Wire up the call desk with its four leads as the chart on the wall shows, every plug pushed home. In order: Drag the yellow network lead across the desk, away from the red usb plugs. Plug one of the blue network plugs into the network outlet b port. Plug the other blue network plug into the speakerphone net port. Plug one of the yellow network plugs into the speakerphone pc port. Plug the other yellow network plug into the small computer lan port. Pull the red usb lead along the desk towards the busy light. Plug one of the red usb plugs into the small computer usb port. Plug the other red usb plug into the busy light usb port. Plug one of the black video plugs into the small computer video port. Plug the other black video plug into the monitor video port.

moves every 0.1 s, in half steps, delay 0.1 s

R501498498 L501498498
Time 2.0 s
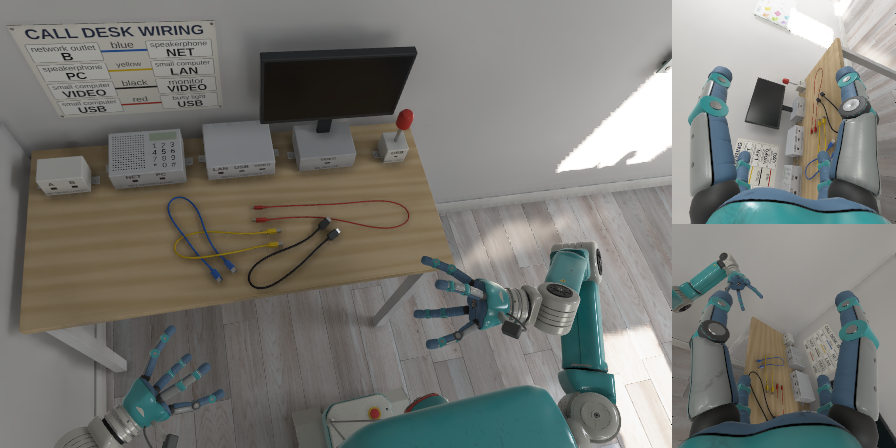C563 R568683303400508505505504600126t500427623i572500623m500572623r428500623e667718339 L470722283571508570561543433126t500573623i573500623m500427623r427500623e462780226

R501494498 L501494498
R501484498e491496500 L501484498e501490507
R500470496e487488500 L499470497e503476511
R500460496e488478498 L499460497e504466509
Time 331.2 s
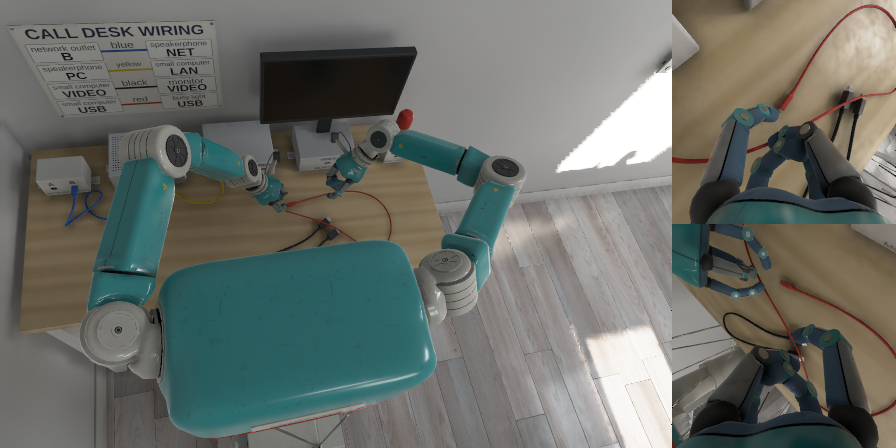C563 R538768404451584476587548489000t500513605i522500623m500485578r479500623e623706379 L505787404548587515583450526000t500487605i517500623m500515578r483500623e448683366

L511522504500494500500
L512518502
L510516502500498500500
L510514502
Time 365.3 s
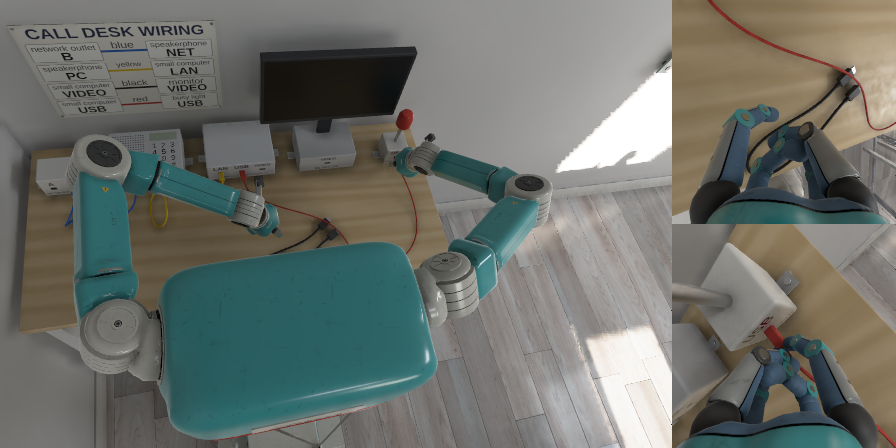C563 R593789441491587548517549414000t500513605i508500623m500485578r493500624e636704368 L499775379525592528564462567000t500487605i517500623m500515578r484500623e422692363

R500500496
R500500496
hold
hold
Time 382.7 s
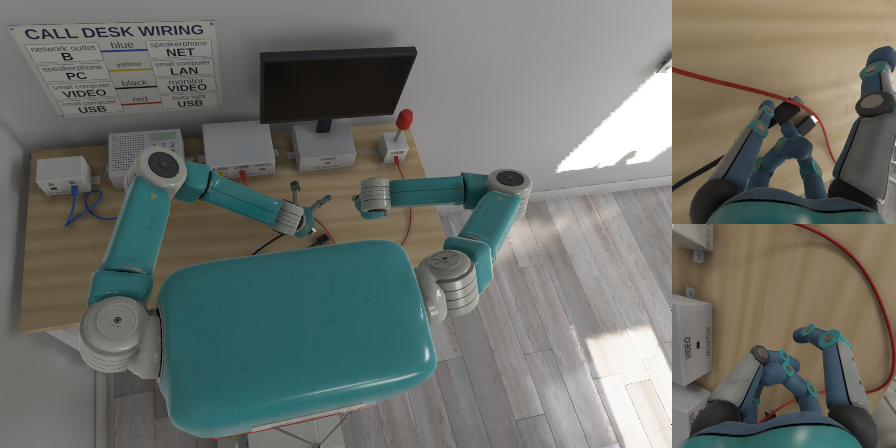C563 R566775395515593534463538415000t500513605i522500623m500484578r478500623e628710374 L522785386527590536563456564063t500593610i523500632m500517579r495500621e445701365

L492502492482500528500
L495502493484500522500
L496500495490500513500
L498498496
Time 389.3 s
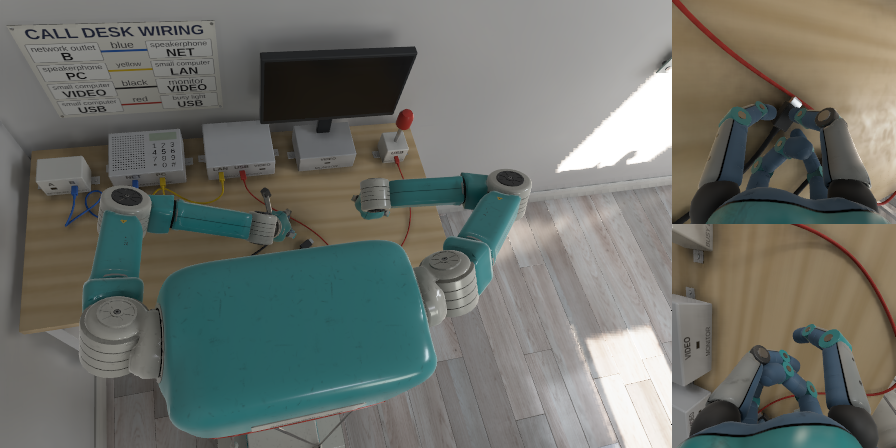C563 R566775395515593534463538415000t500513606i522500623m500484578r478500623e628710374 L507795389525585547549447570000t500517623i520500623m500517579r480500623e426724355

L496512502504500498500
hold
L496506500500498500500r498500502
Lt500499499r497500503
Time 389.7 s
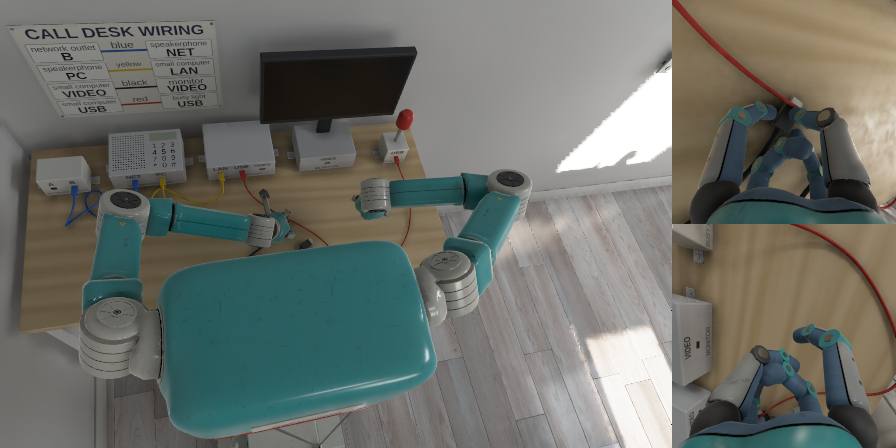C563 R566775395515593534463538415000t500513605i522500623m500484578r478500623e628710374 L507796389527583548548445568000t500517623i520500623m500517579r481500622e425726354

Lr496500504
Lr495500504
L496502502t500501500r493500504
L496500502r492500504
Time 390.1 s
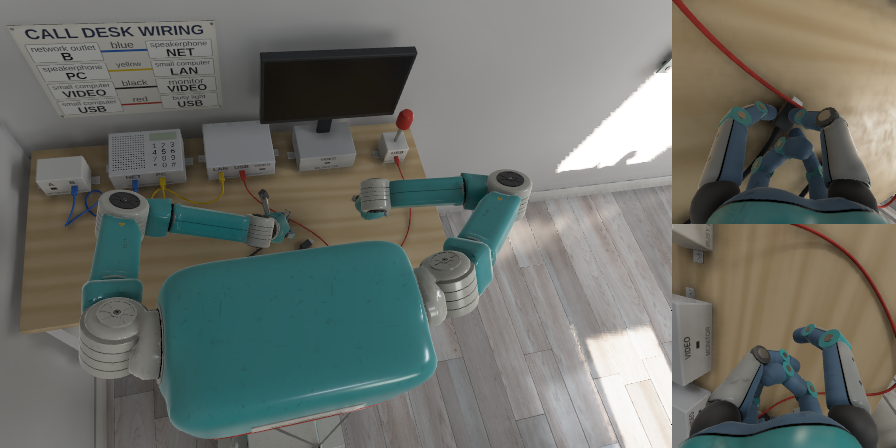C563 R566775395515593534463538415000t500513605i522500623m500484578r478500623e628710374 L507795389527583548547445569000t500516622i520500623m500517579r481500623e425726354

L498500501501500502500r491500503
Lr492500501
Lr493500500
Lr494500498
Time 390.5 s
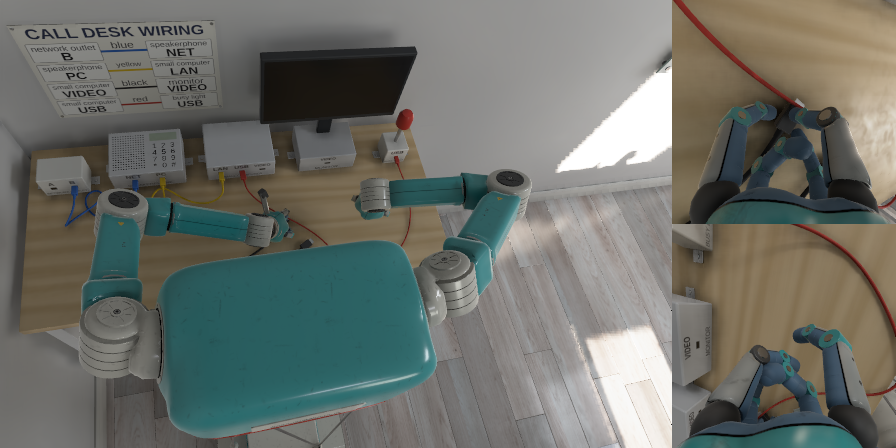C563 R566775395515593534463538415000t500513606i522500623m500484578r478500623e628710374 L506795389527583549548445568000t500517623i520500623m500517579r479500624e425726354

Lr496500498
Lr499500498
Lr503500500
Lr507500501
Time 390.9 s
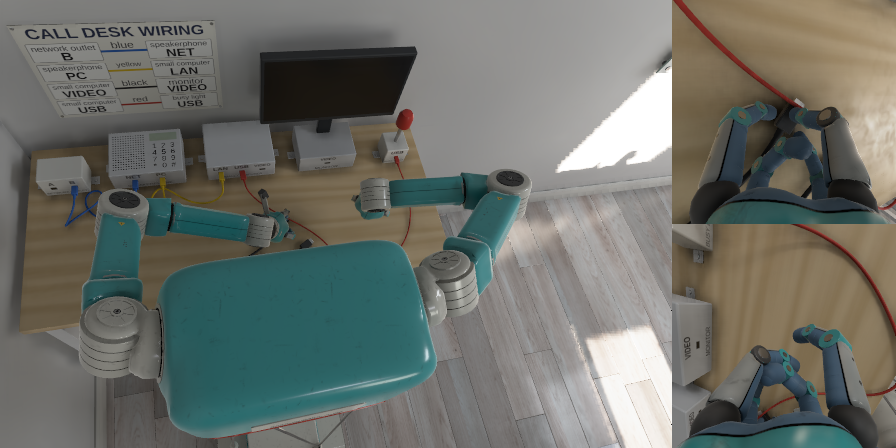C563 R566775395515593534463538415000t500513605i522500623m500484578r478500623e628710374 L506796389526583549548445568000t500517623i520500623m500517579r476500622e425726354

Lr508500502
Li487500498r500500501
Li485500496r511500500
Li484500496r515500497
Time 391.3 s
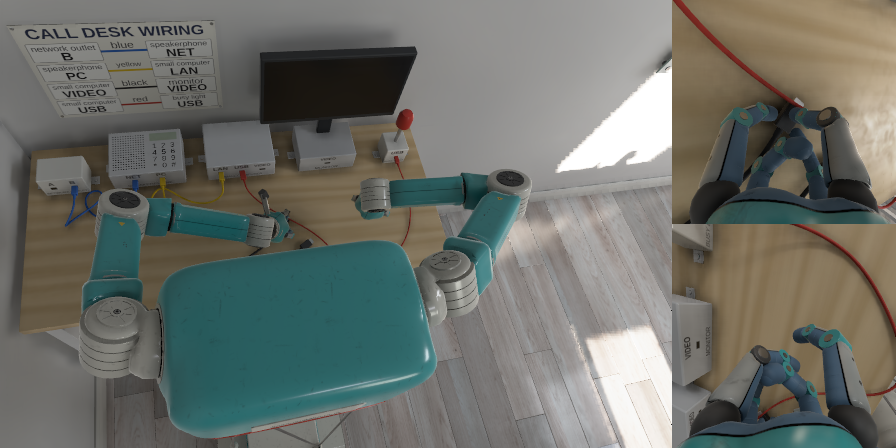C563 R566775395515593534463538415000t500513605i522500623m500484578r478500623e628710374 L506795389526583549548445568000t500517623i516500623m500517579r481500623e425726354

Li483500493r514500497
Li482500492
hold
hold
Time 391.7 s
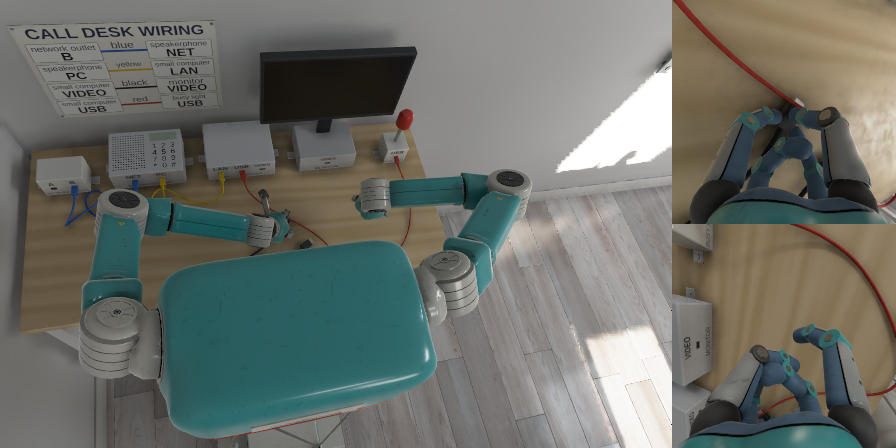C563 R566775395515593534463538415000t500513606i522500623m500484577r478500623e628710374 L506795389527583548548445568000t500517623i512500624m500517579r483500625e425726354

hold
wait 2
L497498499
L494494496
L493494488
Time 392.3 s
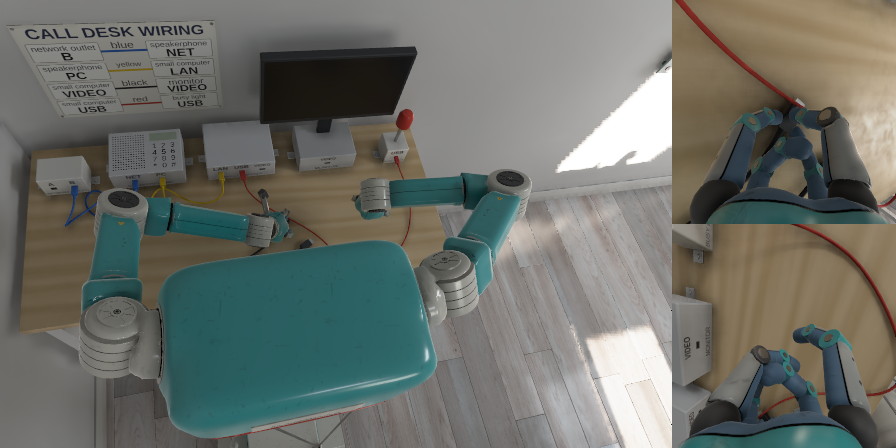C563 R566775395515593534463538415000t500513605i522500623m500484578r478500623e628710374 L506795389526583548548445569000t500517623i511500624m500517579r482500626e425725354

L489494481
L486496478
L488496481i485500492
L494496487r515500494
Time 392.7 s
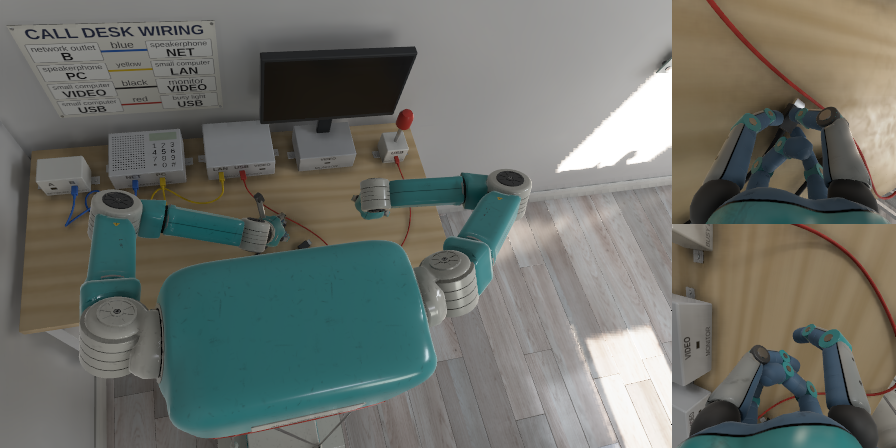C563 R566775395515593534463538415000t500513606i522500623m500484578r478500623e628710374 L503794385526583549548445568000t500517623i510500624m500517579r481500626e422725354

L498498495
hold
hold
L497478493
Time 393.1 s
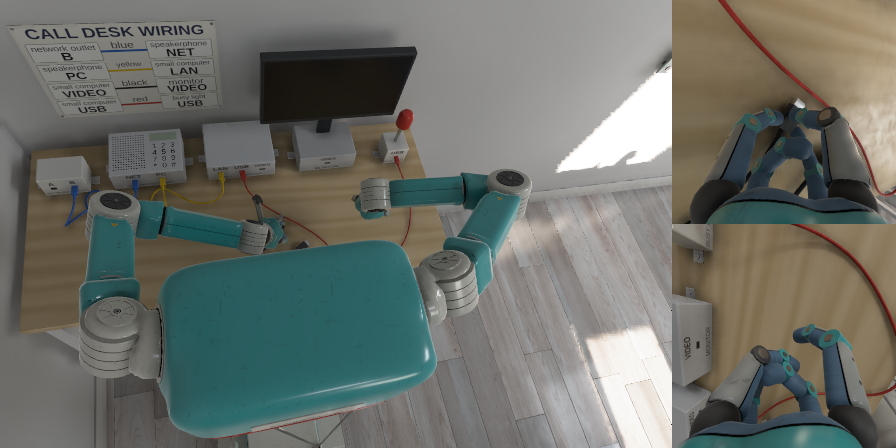C563 R566775395515593534463538415000t500513605i522500623m500484578r478500623e628710374 L503794384526583549548445569000t500517623i510500624m500517579r481500626e421726353

L493456490498498501500
L493446505493488499500
L498446525488478497500
L501456537486472493500
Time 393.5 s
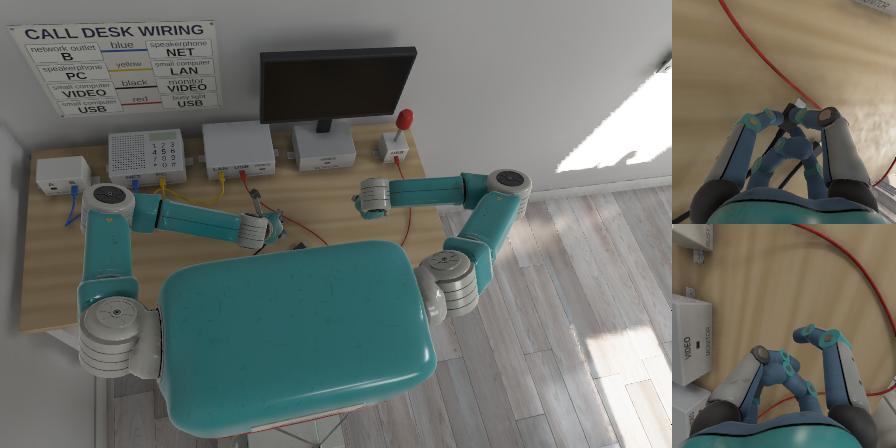C563 R566775395515593534463538415000t500513605i522500623m500484578r478500623e628710374 L502786385524585547543447573000t500517623i510500624m500517579r481500626e419722355

L501468543485470491500
L500480546487468490500
L501490548491466489500
L503496547494466487500
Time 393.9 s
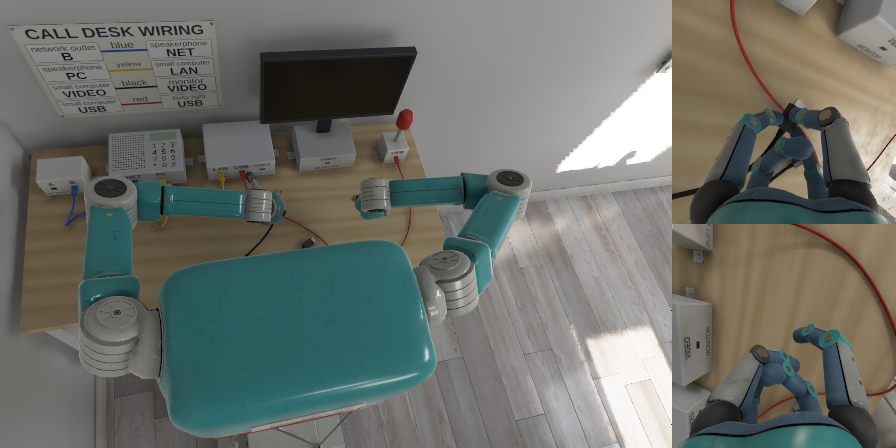C563 R566775395515593534463538415000t500513606i522500623m500484577r478500623e628710374 L502780394519588543521453586000t500517623i510500624m500517579r481500626e422718357

L502498545498466486500
L500504546501466487500
L501510543505468487500
L501520541510468487500
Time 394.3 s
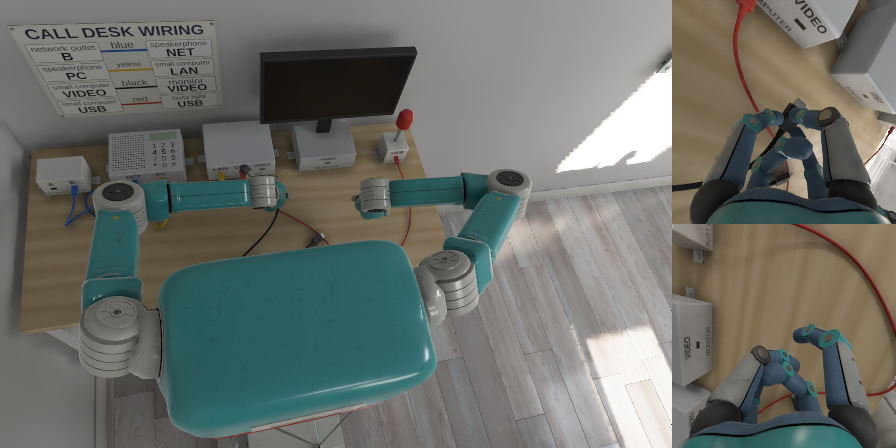C563 R566775395515593534463538415000t500513605i522500623m500484578r478500623e628710374 L502781405517587547494454588000t500517623i510500624m500517579r481500626e425721357

L502528539510468489500
L500530530509474492500
L501526522510482493500
L500514511507490497500
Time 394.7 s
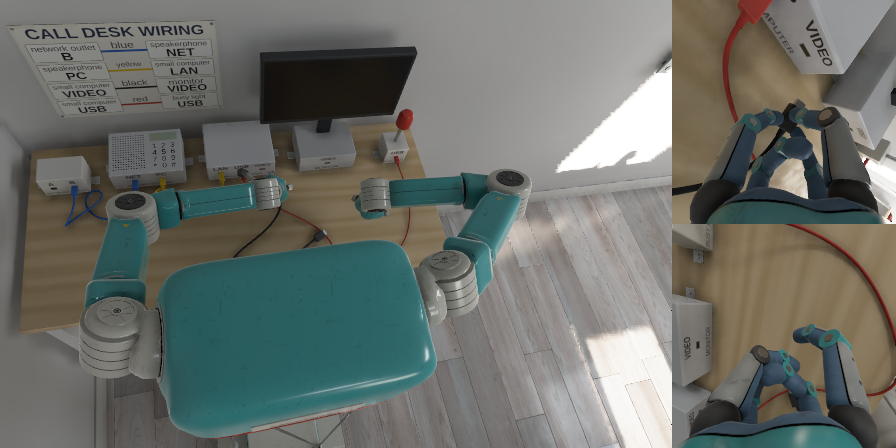C563 R566775395515593534463538415000t500513605i522500623m500484578r478500623e628710374 L502787413512582556472449581000t500517623i510500624m500517579r481500626e430728354

L501502502
hold
hold
hold
hold
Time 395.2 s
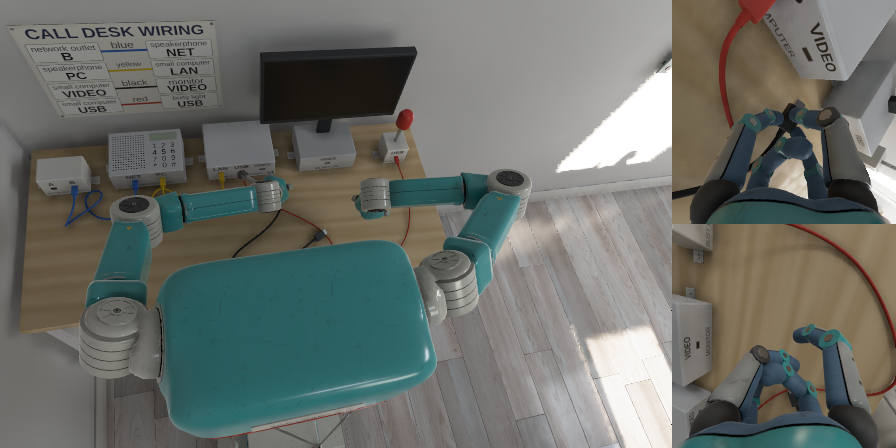C563 R566775395515593534463538415000t500513605i522500623m500484578r478500623e628710374 L502789414512581558469447579000t500517623i510500624m500517579r481500626e432730354

L481494506500502500500
L460492513500506500500
L450490515500508500500
L457490512500506500500
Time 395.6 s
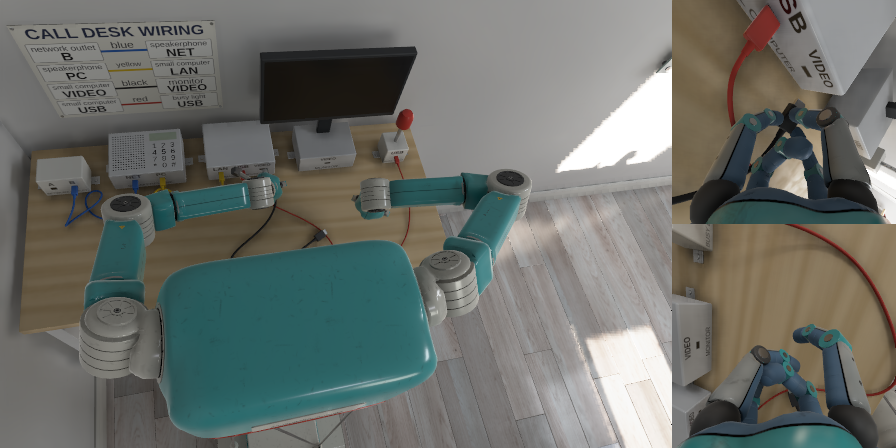C563 R566775395515593534463538415000t500513605i522500623m500484578r478500623e628710374 L496788416513581558471448580000t500517623i510500624m500517579r481500626e428729353

L475492507500504500500
hold
hold
hold
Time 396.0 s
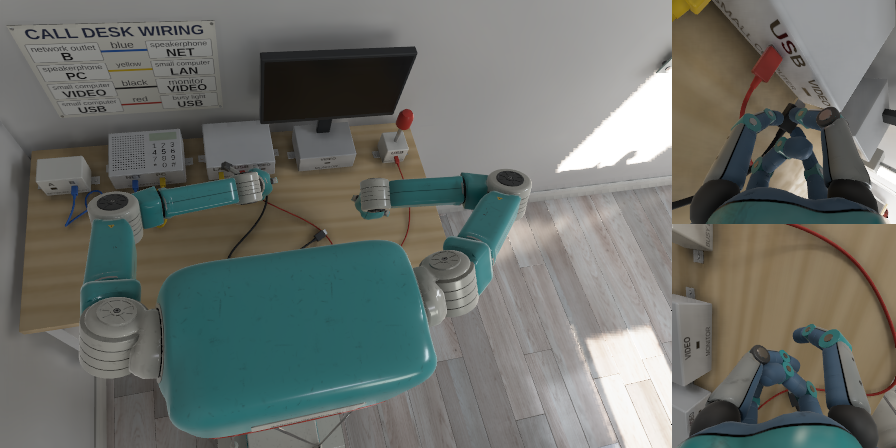C563 R566775395515593534463538415000t500513606i522500623m500484578r478500623e628710374 L492787417515581557473448581000t500517623i510500624m500517579r481500626e422727353

L501500508498500505500
L499502518498500510500
L500500515499498507500
L500498509
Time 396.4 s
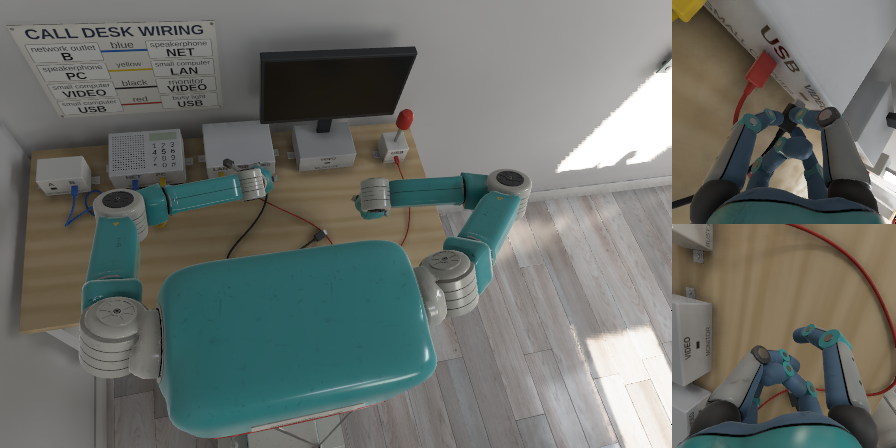C563 R566775395515593534463538415000t500513605i522500623m500484578r478500623e628710374 L492788420511582556476447582000t500517623i510500624m500517579r481500626e425726354

L498498505
L498496505
hold
L501496502
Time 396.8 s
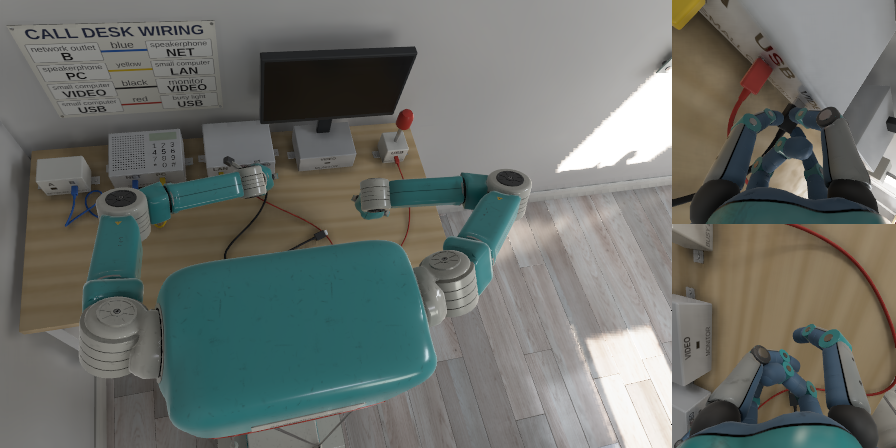C563 R566775395515593534463538415000t500513605i522500623m500484578r478500623e628710374 L491788421510582556475448581000t500517623i510500624m500517579r481500626e426725355

L500498504
L498498505
hold
hold
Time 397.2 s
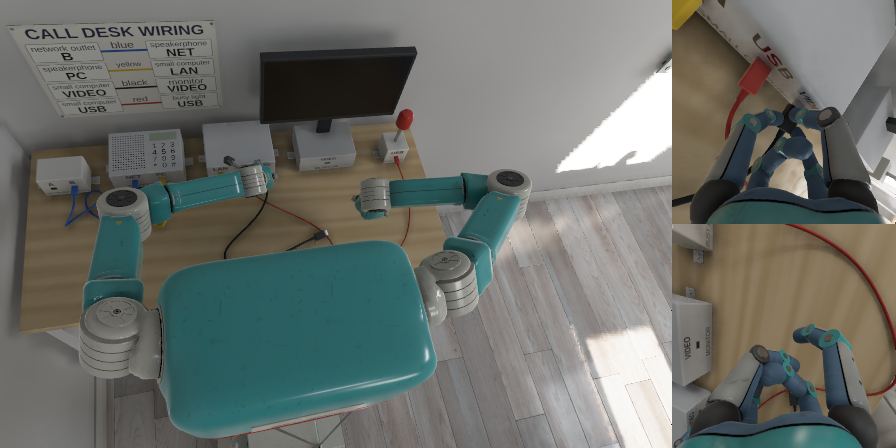C563 R566775395515593534463538415000t500513606i522500623m500484577r478500623e628710374 L491788421511582556475448582000t500517623i510500624m500517579r481500626e426725355

L500496504499500512500
L500496504496500517500
L498496505500500504500
L494498507503500488500
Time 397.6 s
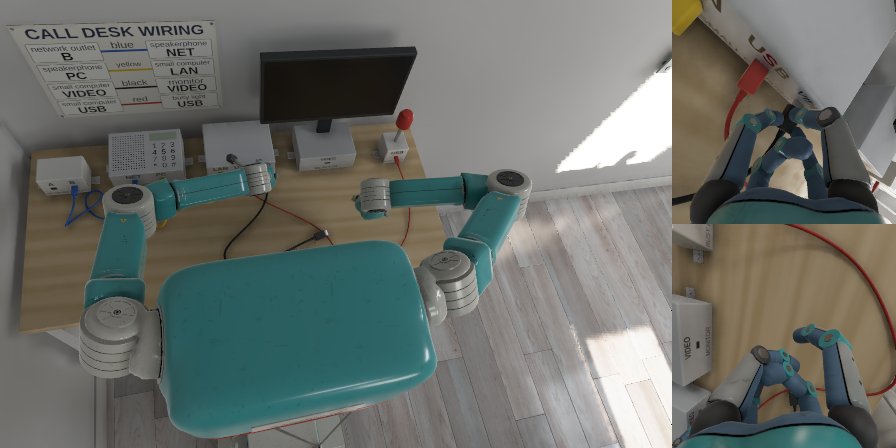C563 R566775395515593534463538415000t500513605i522500623m500484578r478500623e628710374 L492788422505584555479447582000t500517623i510500624m500517579r481500626e429724356

L492498506505500481500
L493498505504500485500
L496496506501498502500
L499496507497498519500
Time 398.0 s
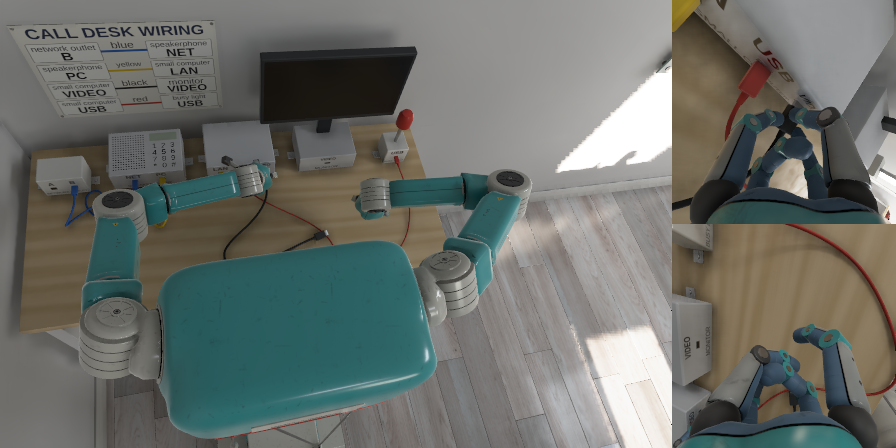C563 R566775395515593534463538415000t500513605i522500623m500484578r478500623e628710374 L491788422514582556474448582000t500517623i509500623m500517579r480500627e425726354

L499496507499500512500
L495496509503500497500
hold
L494498507
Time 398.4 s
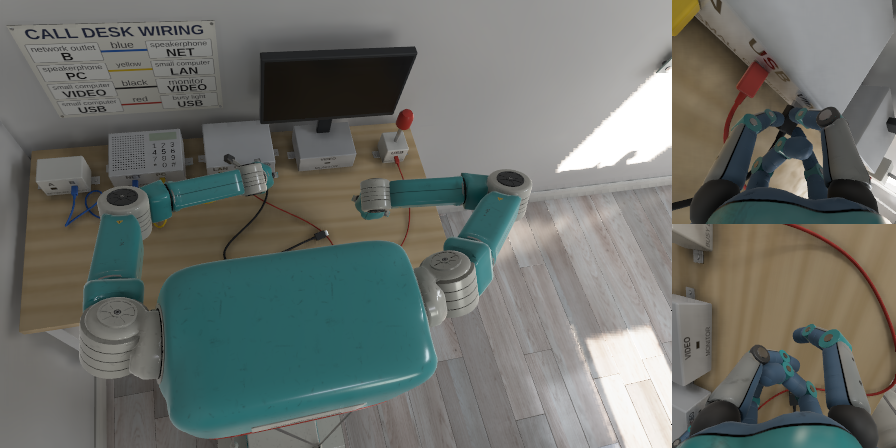C563 R566775395515593534463538415000t500513606i522500623m500484578r478500623e628710374 L491788422511582556476448582000t500517623i509500623m500517579r480500627e427724355

hold
hold
hold
L497496508499498512500
L500496509497498519500
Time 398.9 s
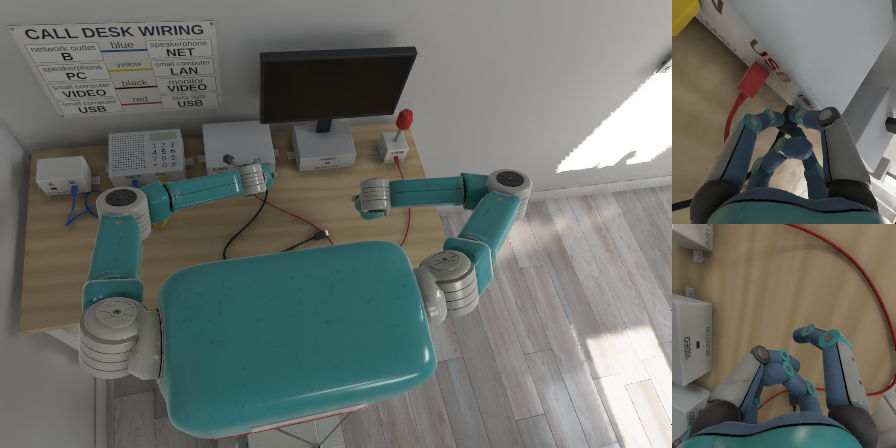C563 R566775395515593534463538415000t500513605i522500623m500484578r478500623e628710374 L491788422511582556476448582000t500517623i509500623m500517579r480500627e426725355

L497496508501500506500
L492498508503500488500
L490498507506498478500
L492500506506498478500
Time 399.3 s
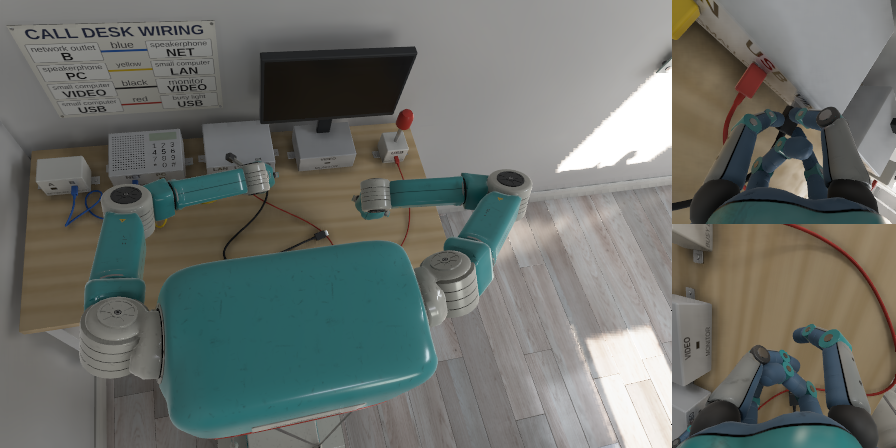C563 R566775395515593534463538415000t500513606i522500623m500484578r478500623e628710374 L491787422509583555478448582000t500517623i509500623m500517579r480500627e428724356

L495500509501500497500
L500496509497500519500
L500496509497498519500
hold
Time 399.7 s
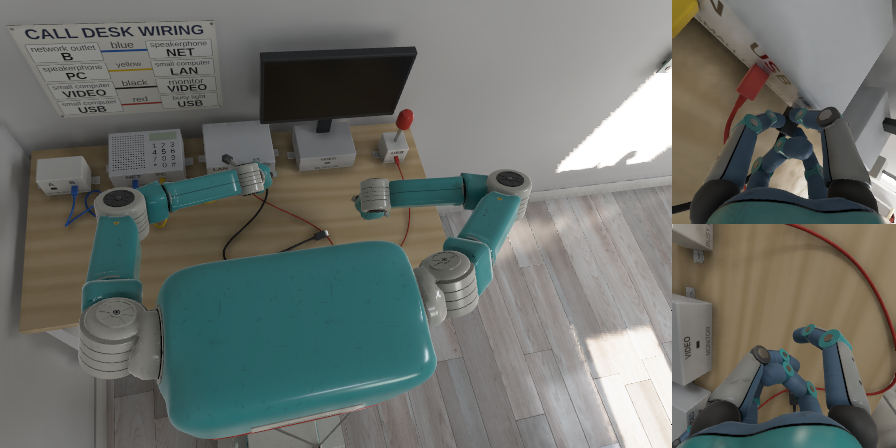C563 R566775395515593535463538415000t500513605i522500623m500484578r478500623e628710374 L491788422511583555476448582000t500517623i508500622m500517579r479500627e427724355

L494498507504500489500
L492498508507500477500
L494498507503498492500
L497496508499498512500
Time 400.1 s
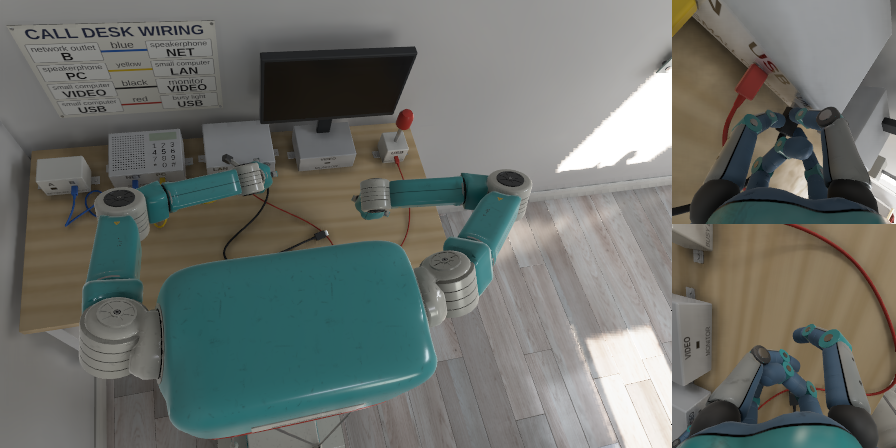C563 R566775395515593534463538415000t500513605i522500623m500484578r478500623e628710374 L491788423515581556474448581000t500517623i507500622m500517579r479500627e425725354

hold
hold
hold
hold
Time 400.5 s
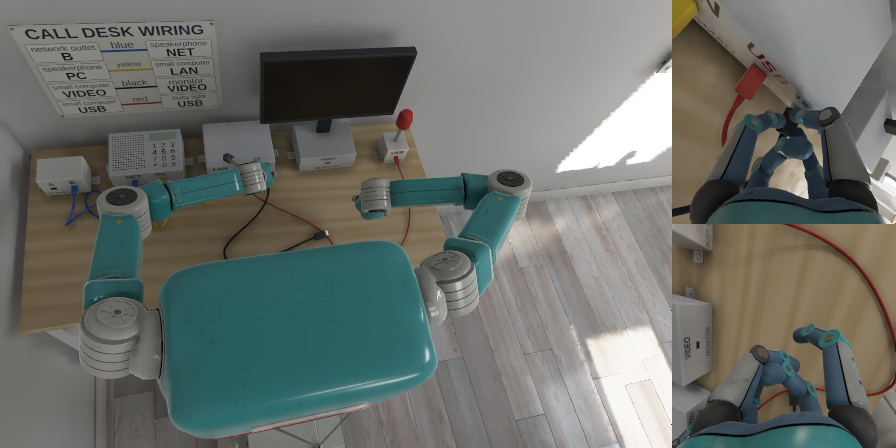C563 R566775395515593534463538415000t500513606i522500623m500484577r478500623e628710374 L491787423511582556476448582000t500517623i507500622m500517579r478500627e427724355

hold
hold
L496498506499500512500
L496498506497500519500
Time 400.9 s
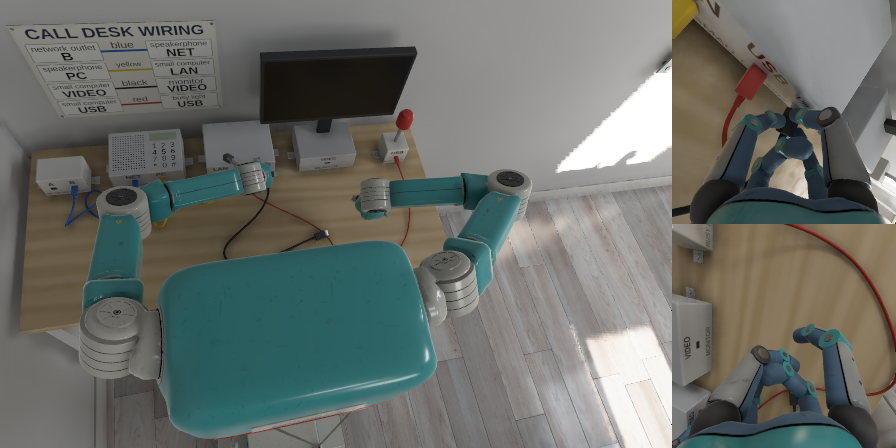C563 R566775395515593534463538415000t500513605i522500623m500484578r478500623e628710374 L491787423511582556476448582000t500517623i507500622m500517579r478500627e427724355

L494498507501498506500
L490498507505498487500
L487500506506498478500
L491502504505500481500
